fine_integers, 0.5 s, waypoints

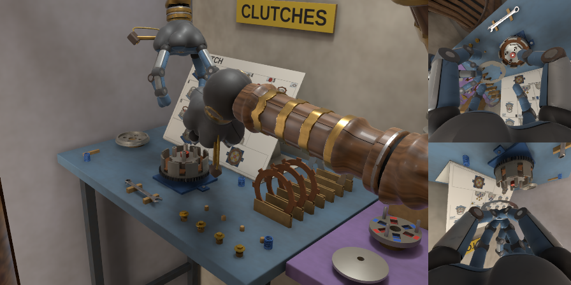R 612 110 997, 69 54 -49, -9 74 67, 1, tips 0 -10 177, 10 -1 177, 0 10 177, -10 1 178. L 649 209 1038, -23 -22 -95, -1 97 -22, 108, tips 0 64 179, 64 0 179, 0 -64 179, -64 0 178. Base. Camera -146 -353 1307, 80 48 -36, 52 -86 1
61205,11039,99677,2391,22119,9051,81,0,-1009,17715,970,-60,17730,-24,1032,17735,-987,79,17769,64910,20859,103783,-304,-28888,3268,10798,0,6378,17884,6393,43,17853,-3,-6380,17860,-6364,30,17845,0,0,0

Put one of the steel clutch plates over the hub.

59863,16088,99301,170,20502,10231,0,0,2155,15204,-3340,24,13719,-32,-3380,13690,3509,43,13633,64951,20874,103748,-308,-28890,3272,10743,0,6344,17876,6453,42,17863,-40,-6431,17857,-6380,22,17842,-4,4,-1
